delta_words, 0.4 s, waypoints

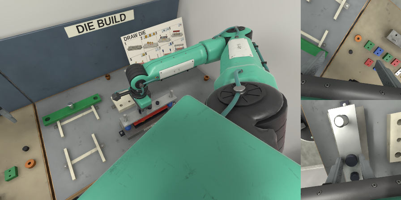R -40 571 370, 2 100 -3, -54 4 84, 35. L -494 432 196, 0 100 0, -57 0 -82, 110. Base. Head -47 53. Camera 686, 0 80 60, 100 0 0

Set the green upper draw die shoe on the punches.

R left 6 up 23 away 4 tipaway 0 open 1 L right 0 B500500500 E501500
